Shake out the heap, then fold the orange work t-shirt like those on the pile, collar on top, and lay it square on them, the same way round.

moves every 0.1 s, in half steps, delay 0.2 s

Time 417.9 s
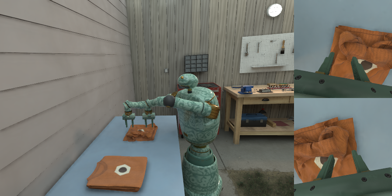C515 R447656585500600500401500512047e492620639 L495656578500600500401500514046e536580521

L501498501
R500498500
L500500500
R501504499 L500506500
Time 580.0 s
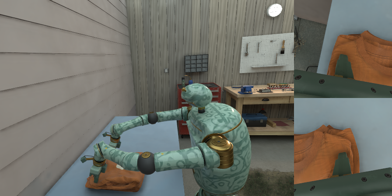C515 R424667493472596504513500599000e502613527 L415667433471596504513500599000e494610394

R490496504 L489498497
R491498503 L492500497
L496500498
hold
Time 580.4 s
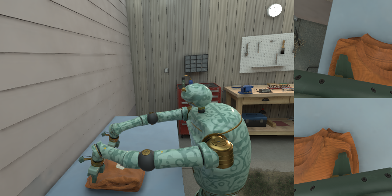C515 R422666494472596504513500599000e502612525 L413667433471596504513500599000e494610399

hold
hold
hold
hold
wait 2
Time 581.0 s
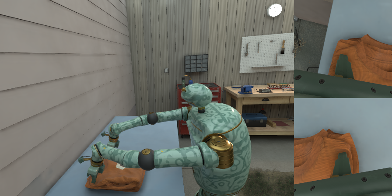C515 R421667494472596504513500599000e502612524 L412667433471596504512500599000e494610400

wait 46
R500502500500500503500 L500500500500500503500
R500504500501500504500 L500504500
R501506499501500504500 L503506500500500503500
R501506499 L503504500501500504500
R501508499500498503500 L500504500501502504500
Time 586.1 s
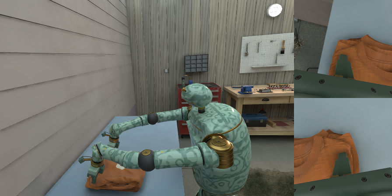C515 R421667494470595504513500599000e502613525 L412668433470595504512500599000e494611399

R500510500498498504500 L499506501
R500510500500500503500
L500504500
hold
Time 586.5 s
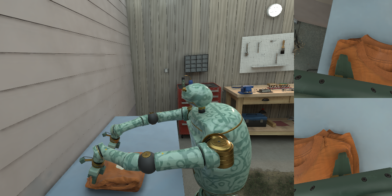C515 R421667494467594504512500599000e502613527 L412668433468595504513500599000e494611396

hold
hold
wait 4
R503494500500500497500 L501488499501496499500
R506476500499500496510 L504468499501492499510
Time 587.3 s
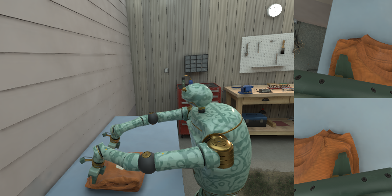C515 R421667494467594504512500599000e502613527 L412668433468594504513500599000e494612396

R507450499499500496508 L507444499502488496508
R513428499499500493513 L514428500504486493506
R517430500499500493500 L518438499504480493500
R520444501500502492505 L521460496504476493507
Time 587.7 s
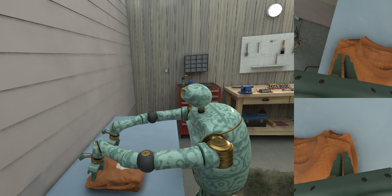C515 R422660494469595504512500599008e502611528 L413660433470595503506498600008e493608395

R523456503500502492500 L523478498504472493500
R525462504499500493506 L526488495504470493506
R530468505 L528492495503470494500
R531470507499500496506 L533494497504470496506
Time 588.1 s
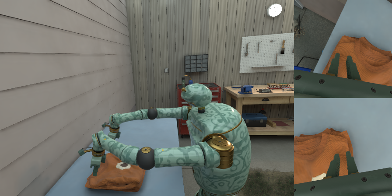C515 R427647495476597503513500599024e502603530 L419652432475597501484495599025e493603392

R535474508499500493500 L534494495506468495500e502486473
R537476510500500494506 L537496495504468493507
R538476511500500494500 L540494495503470494500
R541478511499500493506 L540496495503470494506
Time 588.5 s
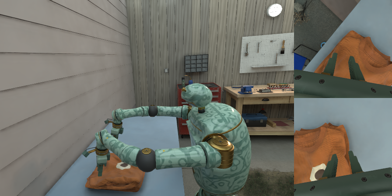C515 R433642496478598502513500599036e503601535 L425651431478598499463493593038e494601387

R544480511499500493500 L540496495504470493500
R545482513500500494506 L540496495504470493506
R549482514500500494500 L540496495504470493500
R552484514499502493505 L540496495504468493506
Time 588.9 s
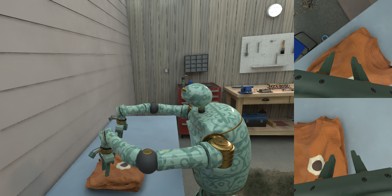C515 R443637499482598502512500599048e507597544 L434650430483599497440493580050e495598380

R552484514499502493500 L540496495503468494500
R553486516499500493506 L538498497503470494507
R555486517499500493500 L537498498506470495500
R556486516499500493506 L535498497506470495506
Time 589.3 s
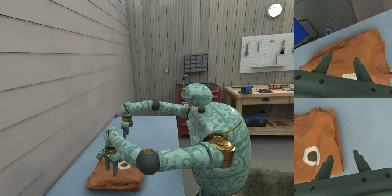C515 R453633502485599502513500599059e510594551 L442649430488599496425493566063e496596377

R559484516500500494500 L533498497503470494500
R560486517500500494506 L528498498503470494506
R562486516499500493500 L527498499504470493500
R562486516499500493506 L523498498504468493506
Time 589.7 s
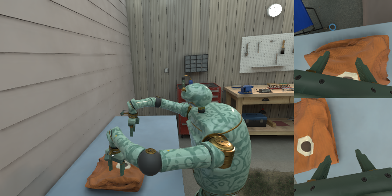C515 R465630505489599502513500599071e515591559 L449649429493600497411495546075e497593373

R565484516499500493500 L518498499503468494500
R567484516499500493506 L514500500503472494504
R569484515499500493500 L508502500504476496500
R572484515499500493505 L504508499503482497500e501492499
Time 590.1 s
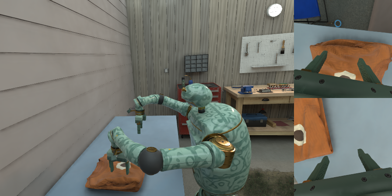C515 R479627509493600501512500599083e522587566 L454649429498600498403498523085e498590371

R572486515499502493500 L503522500501490499500
R570488513500502492500 L501532501
R556490510499500493500 L501532501
R539492507 L501522499
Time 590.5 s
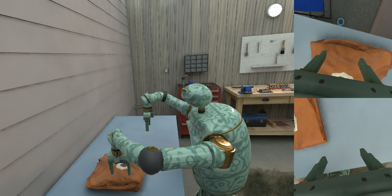C515 R495624512497600500513500599088e530584573 L454653429500600500401500512085e498590371

R523496503499500496500 L501512499
R508498500500500497503
hold
hold
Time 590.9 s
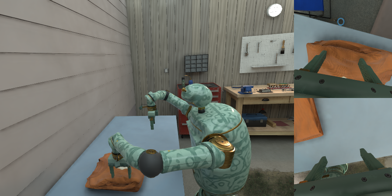C515 R502623514500600500513500599091e535582577 L454657429500600500401500512085e498593370

L501498501
hold
hold
hold
hold
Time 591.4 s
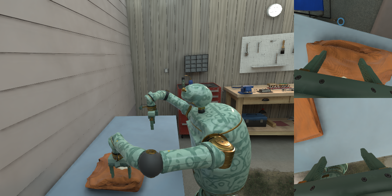C515 R502623514500600500513500599091e535582576 L454657429500600500401500512085e498593371

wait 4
L501500499
L501506499
L500510500
L500510500
L501510499
L501510499
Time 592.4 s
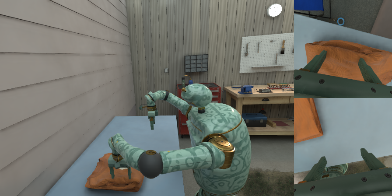C515 R502623514500600500513500599091e535582576 L454659429500600500401500512085e498594371

L501510499500502500500
L503510500
L501510501
L500510500
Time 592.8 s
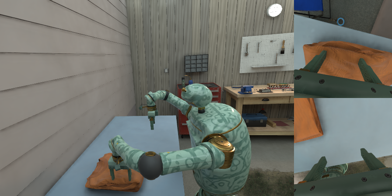C515 R502623514500600500513500599091e535582576 L454661428500600500401500513085e498595370

L501510499
L501512499
L501512499
L501510499
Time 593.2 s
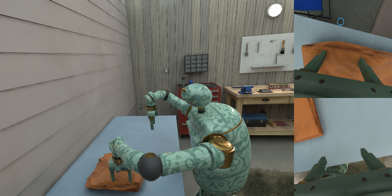C515 R502623514500600500513500599091e535582576 L454664428500600500401500513085e498596371

L501510499
L500510500
L500510500
hold
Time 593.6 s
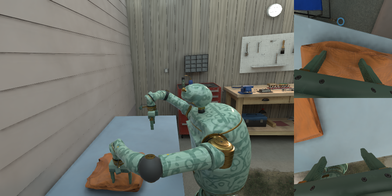C515 R502623514500600500513500599091e535582576 L454666428500600500401500513085e497598371

hold
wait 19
L503486500
L503468500
L503448500
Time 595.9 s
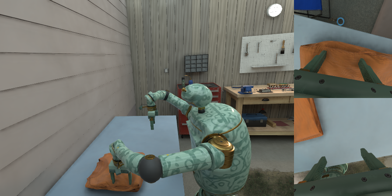C515 R502623514500600500513500599091e535582576 L454667428500600500401500513085e497598371

L504434502499500499503
L504428502499502499500
L504432502500506500500
L507442499500514500500
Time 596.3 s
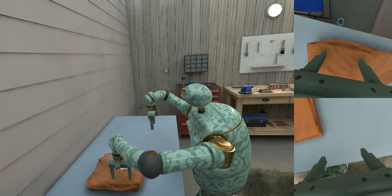C515 R502623514500600500513500599091e535582576 L455657428500600500401500513085e498592370

L513454496500524500500
L517460495499530499500
L520464492499530499500
L524466491500530500500
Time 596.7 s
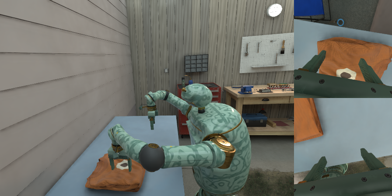C515 R502623514500600500513500599091e535582576 L457643428500600500404500527088e500585369

L529468489500530500500
L531472490500528500500
L534476490499528499500
L533476488499530499500
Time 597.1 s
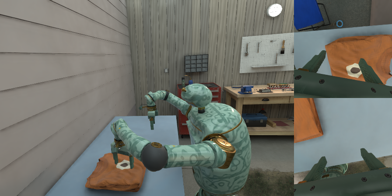C515 R502623514500600500513500599091e535582576 L462636426500600500412500548088e503582365

L533476488500530500500
L534478487500528500500
L533480488499528499503
L531482490500530497500
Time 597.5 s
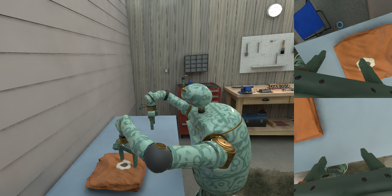C515 R502623514500600500513500599091e535582576 L469631423499600499425500567088e506580360

L529482489501530499500
L526482489500528500500
L526484489499528499500
L526484489499530499500e508504485
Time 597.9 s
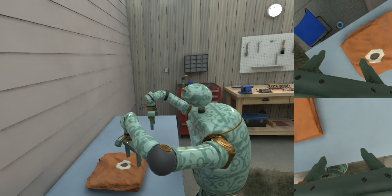C515 R502623514500600500513500599091e535582576 L475627421500600500440500580091e508580356

L526484489500530500500e506508486
L526486489500530500500
L524486488499528499500
L524486488499528499500
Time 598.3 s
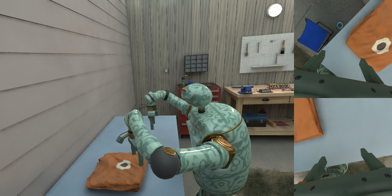C515 R502623514500600500513500599091e535582576 L481624419500600500460500592091e510580353

L523488489500528500500
L523492489500526500500
L519494491499524499500
L514494492499518499500
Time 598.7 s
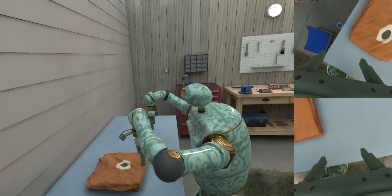C515 R502623514500600500513500599091e535582576 L486621416500600500481500598091e512580350

L510496496500512500500
L506498497
hold
hold
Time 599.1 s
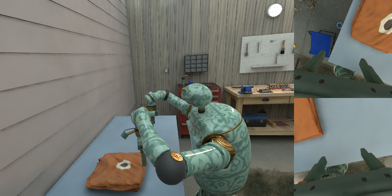C515 R502623514500600500513500599091e535582576 L489620415500600499495501600091e513580348

hold
hold
hold
hold
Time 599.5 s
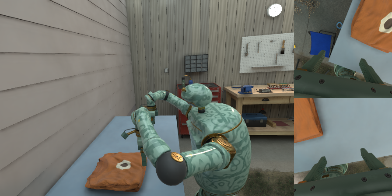C515 R502623514500600500513500599091e535582576 L489620415500600499496501600091e513580348

hold
hold
hold
hold
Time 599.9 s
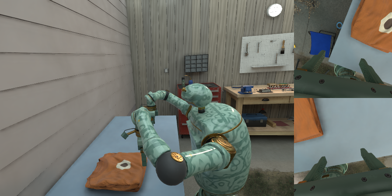C515 R502623514500600500513500599091e535582576 L489620415500600499495501600091e513580348

done
